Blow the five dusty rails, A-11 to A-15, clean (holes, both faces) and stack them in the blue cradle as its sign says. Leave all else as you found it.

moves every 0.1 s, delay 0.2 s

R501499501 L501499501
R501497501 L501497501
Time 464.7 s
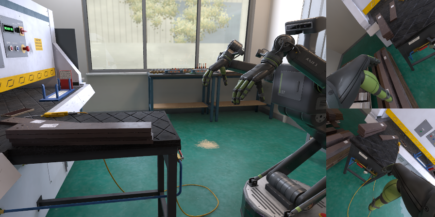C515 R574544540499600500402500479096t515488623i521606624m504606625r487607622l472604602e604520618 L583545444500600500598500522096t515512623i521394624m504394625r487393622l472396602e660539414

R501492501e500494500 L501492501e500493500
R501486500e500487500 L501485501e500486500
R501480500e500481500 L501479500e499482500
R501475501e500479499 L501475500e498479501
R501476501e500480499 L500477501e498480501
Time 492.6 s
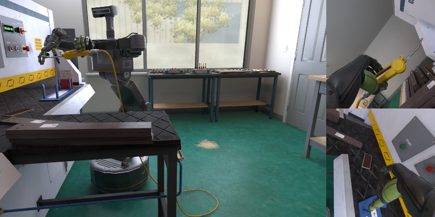C515 R309519622500600500444500417096t515488623i524605624m506606625r490540566l478539560e275485702 L400496527524546415518584551033t516478624i520431625m504430624r487432621l473433609e469489568

L526464494484502492500
L524466494484502492500e532495515
L522470495486502493500r500502500e528498515
L518476496489502495500e524499514
L512483498493502497500e516501510
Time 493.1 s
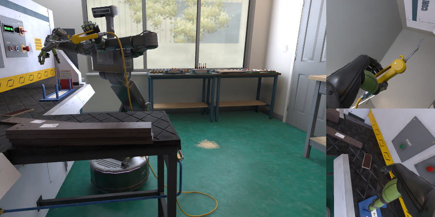C515 R309519622500600500444500417096t515488623i524605624m506606625r490540566l478539560e275485702 L413477523525516405533591524032t516478624i520431625m504431624r487432622l473433609e487486575

L506490499496501498500
L502495500
L501498500499500499500t499487498r500502499
hold
L500499502
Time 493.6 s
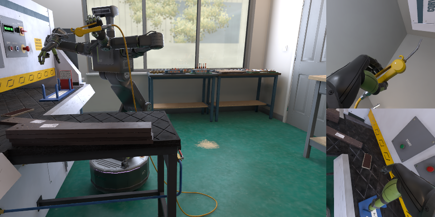C515 R309519622500600500444500417096t515488623i524605624m506606625r490540566l478539560e275485702 L417472522524508403537592517032t516478624i520431625m504431624r487433622l473433609e492487578

hold
hold
Lt498486497r501500500
hold
hold
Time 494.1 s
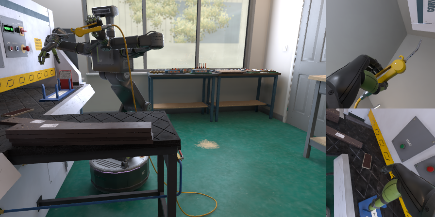C515 R309519622500600500444500417096t515488623i524605624m506606625r490540566l478539560e275485702 L417472522524508403537592517032t516478625i520431625m504431624r487433621l473433609e491487578

hold
hold
hold
hold
hold
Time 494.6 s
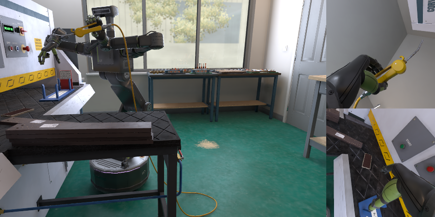C515 R309519622500600500444500417096t515488623i524605624m506606625r490540566l478539560e275485702 L417472522524508403537592517032t515478624i520431625m504431624r488433621l473433609e491487578

B501500504
B504501513
B508502523
B512503533
B516504541
B519505550
B520505557
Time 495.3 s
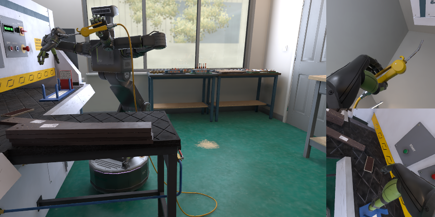C515 R313519612500600500451500413096t515488623i524605624m506606625r490540566l478539560e272485684 L428472520531508405535592519032t515478624i520431625m504431624r488433621l473433609e499487582

B522506565
B525507570
B527507574
B528508578
B528508580
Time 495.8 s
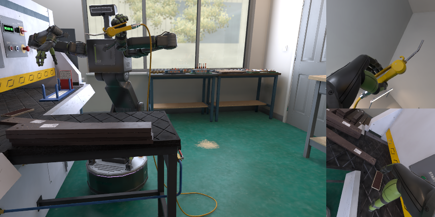C515 R329519579500600500472500404096t515488623i524605624m506606625r490540566l478539560e273485639 L462472517553508415530592527032t515478624i520431625m504431624r488433621l473433609e518487595

B528508581
B528508581
Lt501486497i501508499r499501500 B528508580
B527508576
B526507573
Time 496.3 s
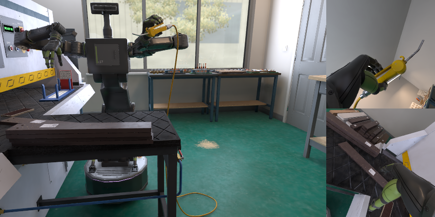C515 R360519545500600500502500400096t515488623i524605624m506606625r490540566l478539560e288485585 L505472525575508435520591535032t514478624i520431625m504431624r488432621l473433609e536487616

B524506567
B522506561
B519505554
B516504546
B513503538
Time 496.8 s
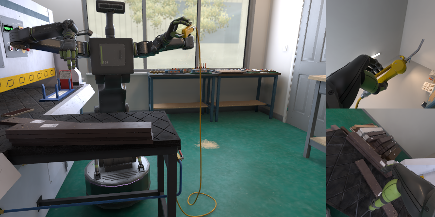C515 R393519524500600500527500404096t515488623i524605624m506606625r490540566l478539560e312485547 L539472542589508456511591539032t515478624i522431626m504431624r487432622l473433609e545487637

B510503527
B506502518
B503501508
hold
hold
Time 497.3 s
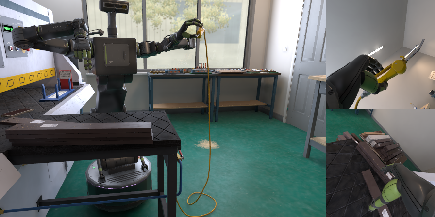C515 R409519518499600500538500407096t515488623i524605624m506606625r490540566l478539560e324485534 L552473552594508466507591540032t515478624i522431626m504431624r487432622l473433609e547487646

hold
hold
hold
hold
hold
